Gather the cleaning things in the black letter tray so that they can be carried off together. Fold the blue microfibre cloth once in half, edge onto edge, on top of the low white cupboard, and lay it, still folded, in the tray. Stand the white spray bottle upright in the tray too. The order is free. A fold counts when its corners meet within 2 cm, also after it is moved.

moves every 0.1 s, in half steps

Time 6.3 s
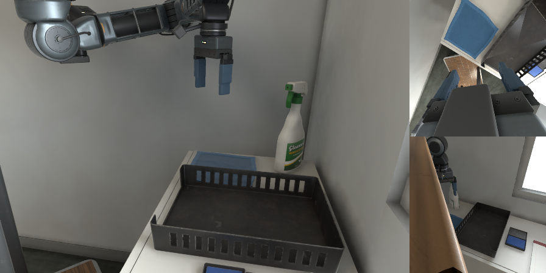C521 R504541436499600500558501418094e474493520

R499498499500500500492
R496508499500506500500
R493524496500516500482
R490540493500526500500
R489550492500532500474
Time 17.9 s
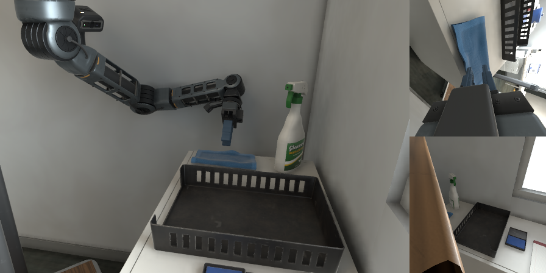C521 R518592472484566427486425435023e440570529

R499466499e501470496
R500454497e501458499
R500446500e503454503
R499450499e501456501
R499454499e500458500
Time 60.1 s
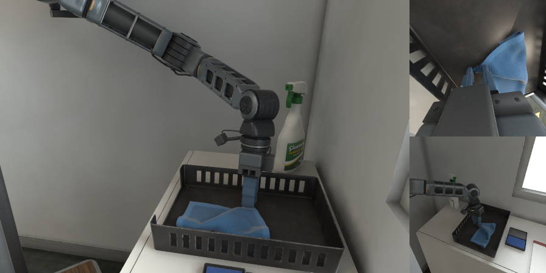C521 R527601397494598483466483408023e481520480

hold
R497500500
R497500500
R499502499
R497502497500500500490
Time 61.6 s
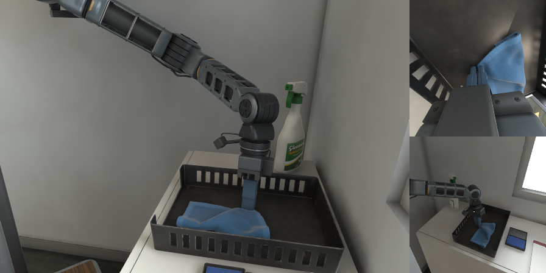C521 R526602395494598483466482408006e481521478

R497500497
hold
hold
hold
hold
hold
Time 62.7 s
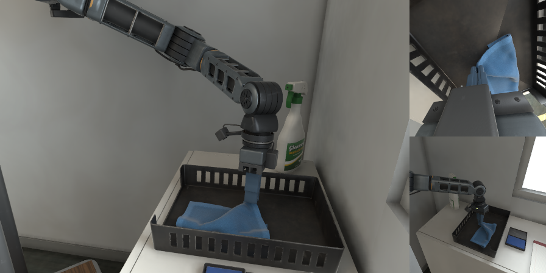C521 R527595392496599490461489409005e485515474

R511464472510516496500
R511470469510518496500
R513474467508520494500
R510478470508518494500
R508482474507516496500
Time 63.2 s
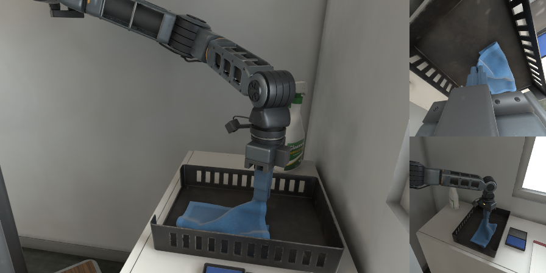C521 R531588384500600499445500417005e489508462

R503488486
R500494497501502499495
hold
hold
hold
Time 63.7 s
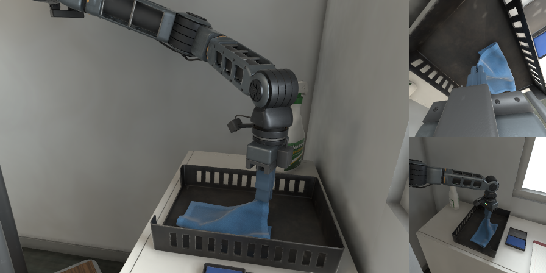C521 R531587383501600501443501418003e489506459

R497496500
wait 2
R504506513500498500500
R510516527500494500500
R513522538500490500500
R513522541500488500500
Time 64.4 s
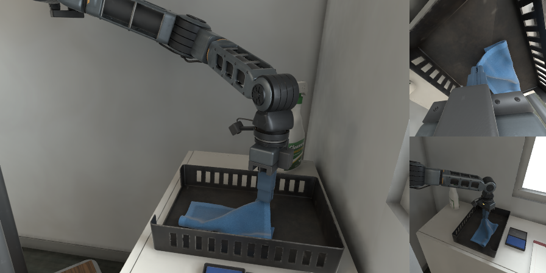C521 R533591388500600501447501416003e488508462

R513520544500490500500
R512518542500490500500
R510516541500490500500
R509514540500490500500
R509510537501492499500
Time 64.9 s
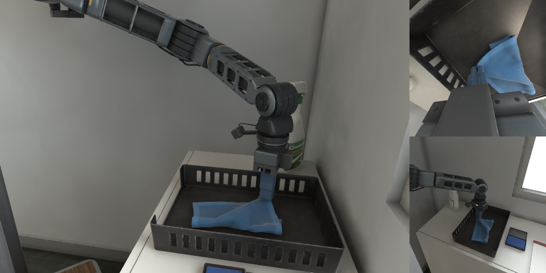C521 R537596399500600500455500411003e487511469

R506508528501494499500e492512520
R503504517500496500500
hold
hold
hold
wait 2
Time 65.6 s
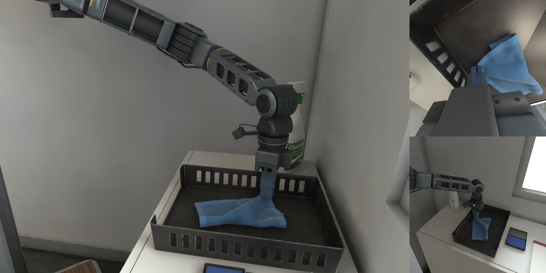C521 R538598403500600500458500409003e486513471

R499494499
hold
hold
hold
R494482492
R491466483
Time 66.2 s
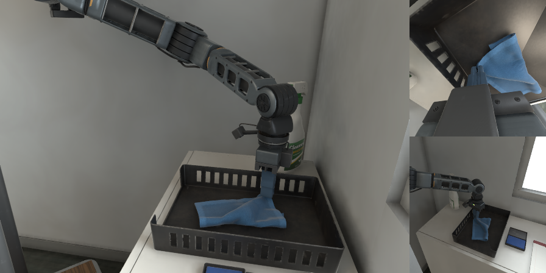C521 R538597402500600500458500409003e486512471

R487454476
R484450470
R486448466
R486452463
R486458460
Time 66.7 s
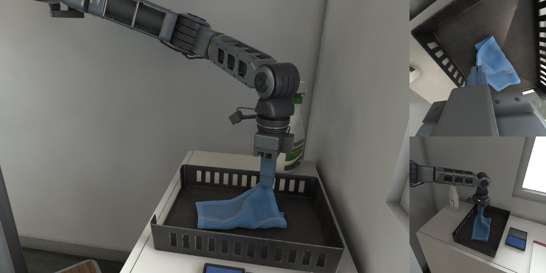C521 R535585394500600501457501409003e489506469

R486464458
R486468458
R486470458
R487474462
R488478469
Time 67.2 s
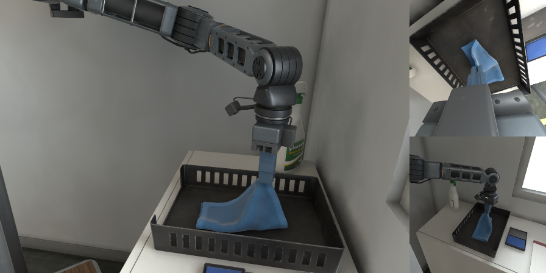C521 R532577383500600501458501409003e491502461

R493486484
hold
R497496500
hold
hold
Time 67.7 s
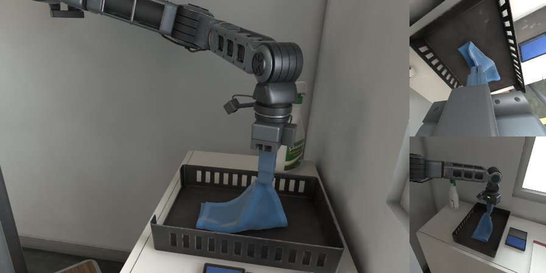C521 R531575381500600501458501409003e491501459

R498508484499502499500
R497522469499506499500
R497532460500510500500
R498536462500510500500
R506540480501514499500
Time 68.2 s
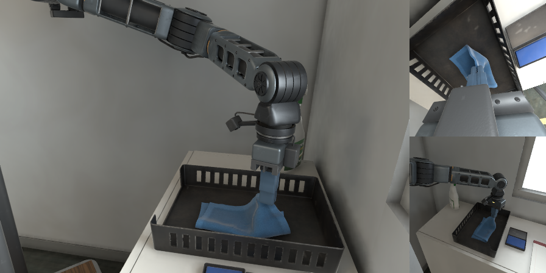C521 R531583373500600500452500412003e489504450

R514540503500516497500
R521528527499516499500
R526518539500516500500
R527516541500514500500
R527520538500512500500
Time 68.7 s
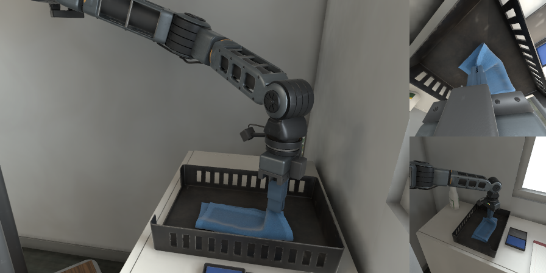C521 R538592380500600500439500421003e488507451

R521524532501510499500
R516524527501508499500
R513524524
R510520518500504500500
R504510510
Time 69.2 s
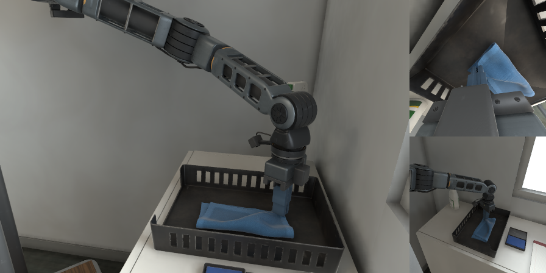C521 R542599387500600500434500425003e487510451

hold
hold
hold
R504496501
R511496503
R514496503
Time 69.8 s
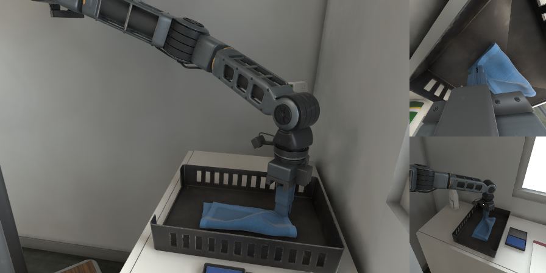C521 R544599387500600501434500425003e487510450

R513498501
R507498501
R501496501499500499517
hold
hold
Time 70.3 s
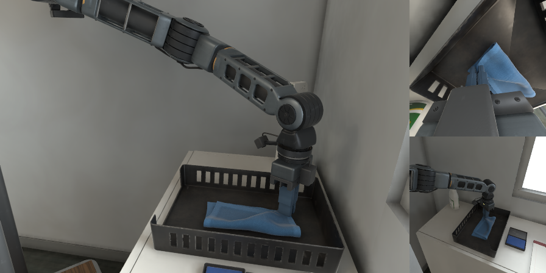C521 R546599388500600500434500425011e487510449

hold
hold
R497496500
R497494500500500500504
R497476500
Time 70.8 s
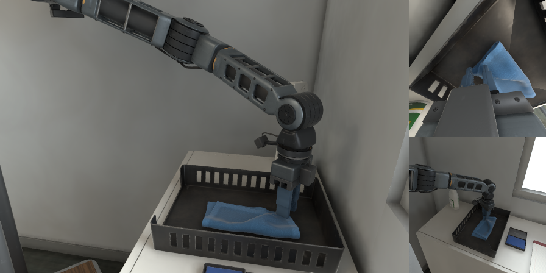C521 R546599388500600500434500425024e487510449

R497458500500498500503e506488514
R490454501500488500500e507488524
R480460503500476500500e507490530
R477472506500468500500
R475486503500466500500
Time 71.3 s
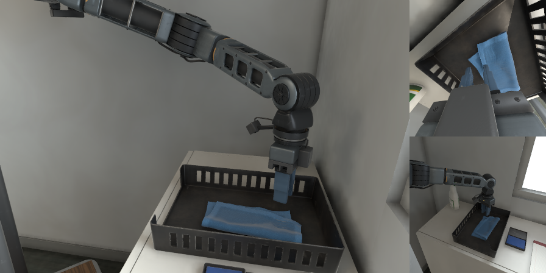C521 R543590388500600500447500415027e489507456

R473494504500464500500
R473496504500466500500
R475496506500466500500
R475496503500464500500
R475496503499464501500
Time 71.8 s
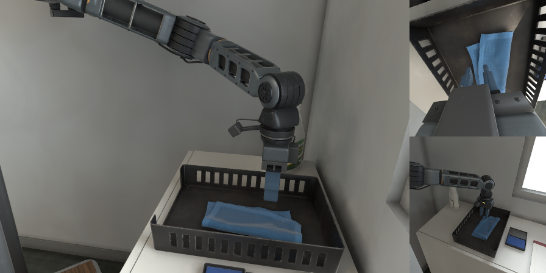C521 R536589389501600500481501402027e488508462

R473496504499464501500
R473494504500464500500
R475494506500464500500
R476496504500466500500
R475496503500466500500e493518513
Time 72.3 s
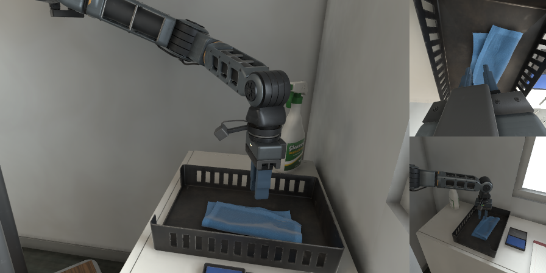C521 R530589390501600500515500401027e487511467

R473496504500464500500
R475496506500464500500
R475496503500464500500
R475496503500464500500
R475496506499464501500
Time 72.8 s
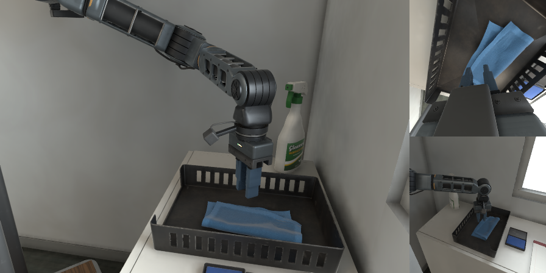C521 R524589391501600501544500410027e485515471

R475496506499466501500
R475496503500466500500
R475496503500464500500
R473496504500464500500
R475496506500466500500e487522513
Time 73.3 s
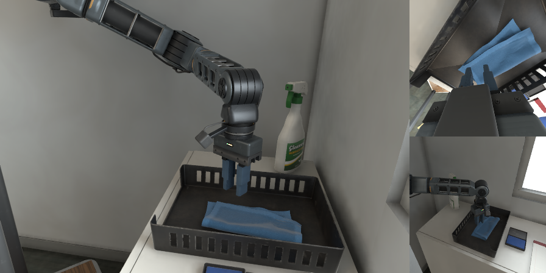C521 R516588393500600500574500432027e483518475

R476496504500466500500
R475496503500464500500
R475494503500464500500
R473496504500466500500
R475496506500466500500
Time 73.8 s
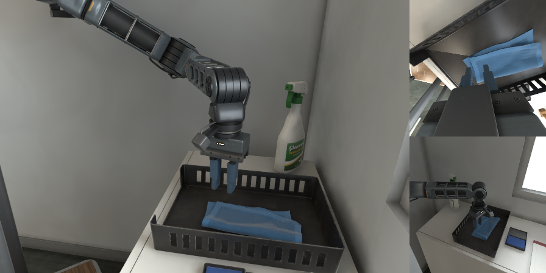C521 R511588394500600500591500457027e480524478

R476496504499464499500
R477498503500468500500
R480498503500474500500
R487496501500484500500
Re493510499
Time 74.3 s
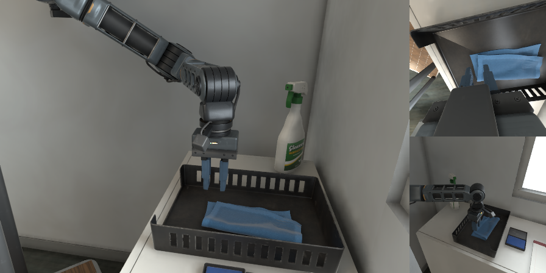C521 R506588394500600500599500483027e477528479

hold
hold
R506510500500510500500
R511526500500520500500
R511538500500520500500
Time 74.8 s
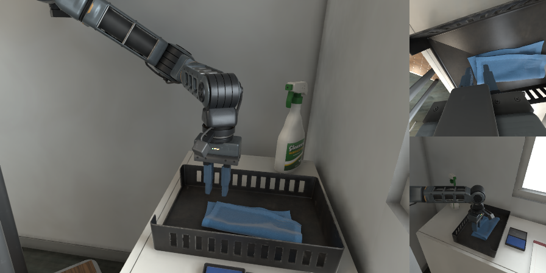C521 R507592394500600500597500474027e476528479

R508542500501514499500
R503536500500508497500
R499526499
R497514500
R499502499500500500473
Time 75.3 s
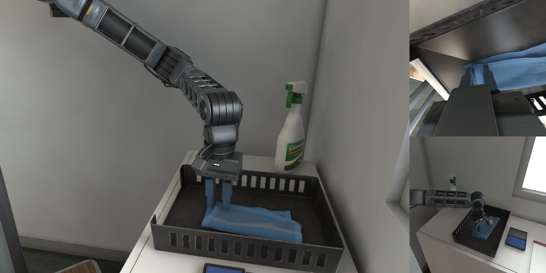C521 R508600394501600500595499469027e475530477

hold
R501496499
R503496497
R503496497
R504496499
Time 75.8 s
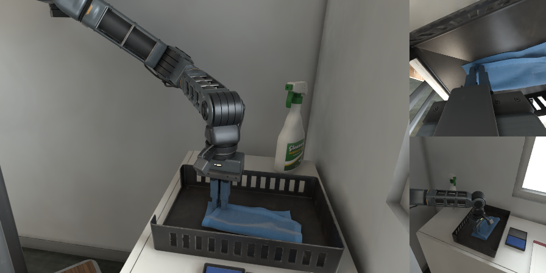C521 R509600394501600501595499469006e476530477

R504496499
hold
R501496499
R504498499
R504498499
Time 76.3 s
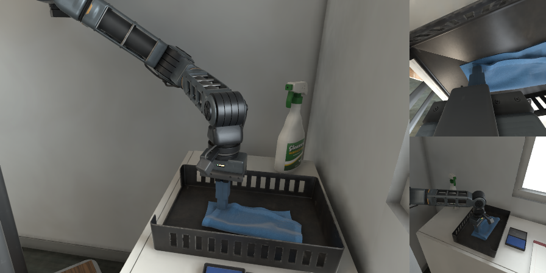C521 R511600394501600500595499469000e476529476

hold
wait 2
R496496501500500500527
R493494501
R493494501
R493496501
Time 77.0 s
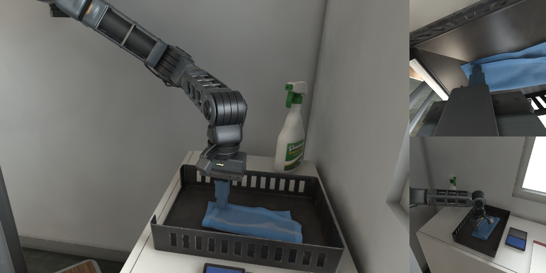C521 R510600394501600500595500469002e476529476

R493498501
R493498501
R493496501
R493496501
R493496501
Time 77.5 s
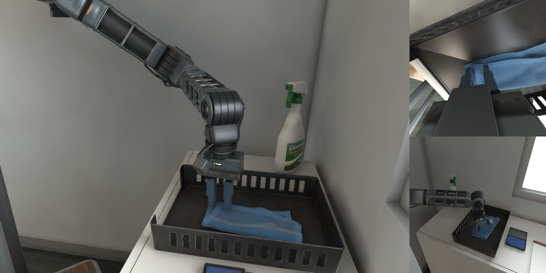C521 R509600394501600500595500469027e476530477

R492498500
R494500500
R497502500
hold
hold
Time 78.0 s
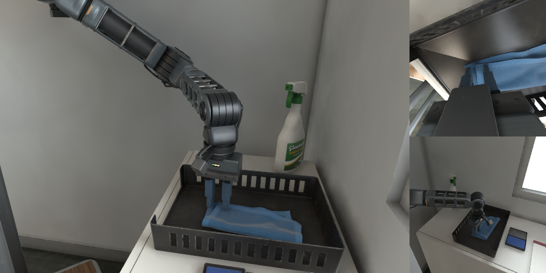C521 R508601395501600500595500469027e475530478

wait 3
R501498499500500500473
R503498497
R503498497
R501498499
R503496500
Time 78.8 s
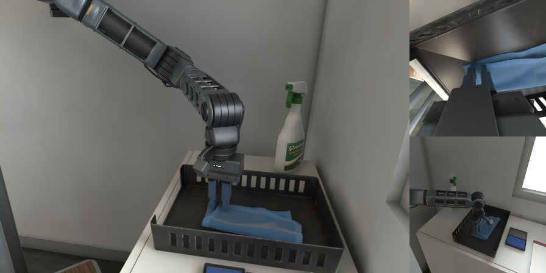C521 R509601394501600500595500469014e476530477

R504496499
hold
R503498497
R504496499
R504496499
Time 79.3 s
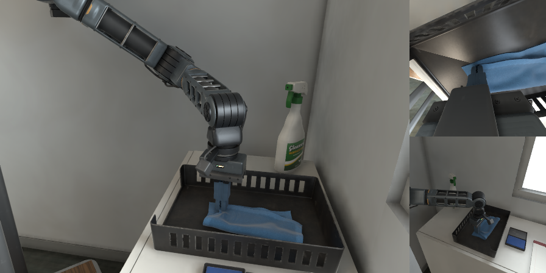C521 R510601394500600500595500469003e476529476

hold
hold
hold
R496482499500496500500
R491468497500492500500
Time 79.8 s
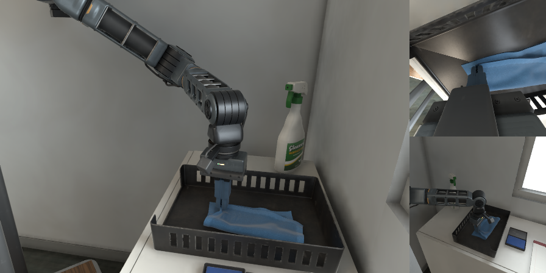C521 R510599394500600500595500470003e476529476

R486464497500488500500e497502506
R480466500500486500500
R476472502500484500500
R477482503500484500500
R484490502500490500500
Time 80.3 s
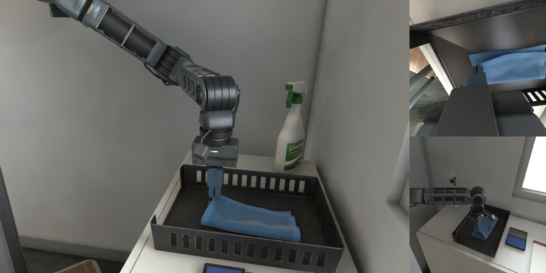C521 R505592394500600500599500484003e475530478

hold
hold
R497498500
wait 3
R490498504500496500500
R485498510500492500500
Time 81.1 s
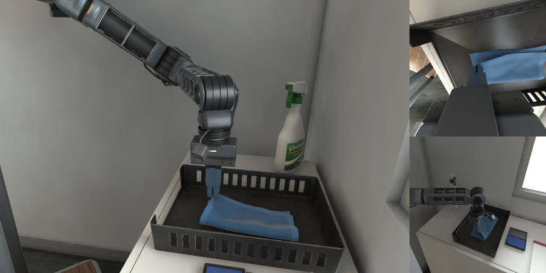C521 R504592394500600500599500485003e475530479

R487498507
R494496503
hold
hold
R496490493500498500500
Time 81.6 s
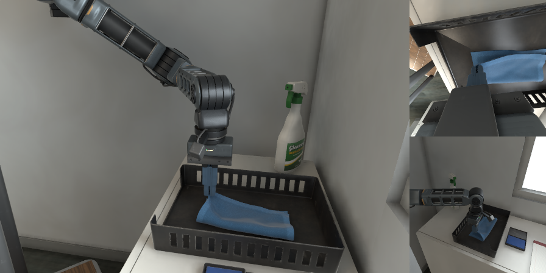C521 R503592395500600500599500488003e474531480

R493482487
R491478483500498500500
R491480486500498500500
R494488492500498500500
R497494497
